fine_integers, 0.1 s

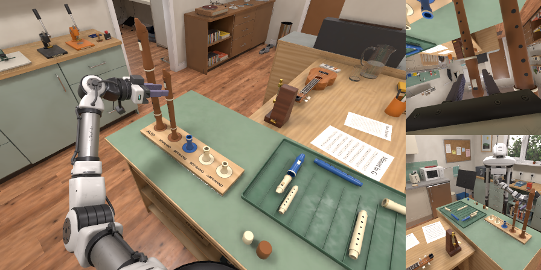R 872 180 272, 60 -72 -34, 77 64 0, 40. Base. Camera 252 4 645, 73 3 -69, 5 -100 0
87169,18035,27245,8378,17806,-5859,3971,0,0,0

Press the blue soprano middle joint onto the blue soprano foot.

83591,18960,28727,8127,18230,-6158,3594,1,18,0
